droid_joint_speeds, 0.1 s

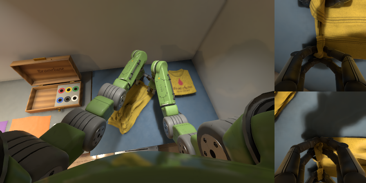R joints -4 0 23 80 134 131 -4, 479 -161 15, -2 2 -100, -77 63 3, 0, tips 18 -9 144, 18 5 143, -18 9 143, -18 -10 144. L joints -28 38 14 33 32 -104 21, 566 -60 13, -3 2 -100, -77 64 3, 2, tips 18 10 143, 18 -8 143, -18 -5 141, -18 5 141. Torso joints 735. Base. Head -6 63. Camera 95 -7 781, 45 -4 -89, -10 -100 0

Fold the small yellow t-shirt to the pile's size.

[-0.01, -0.03, 0.02, 0.03, -0.01, 0.02, 0.00, 1.00, 0.000, 0.036, -0.017, 0.000, -0.044, -0.023, 0.000, -0.047, -0.020, 0.000, 0.048, -0.023, 0.01, -0.06, 0.04, 0.05, 0.01, -0.03, 0.01, 1.00, 0.000, -0.011, -0.009, 0.000, 0.011, -0.006, 0.000, 0.021, -0.006, 0.000, 0.000, 0.000, 0.000, 0.000, 0.000, 0.00, 0.00, 0.00]
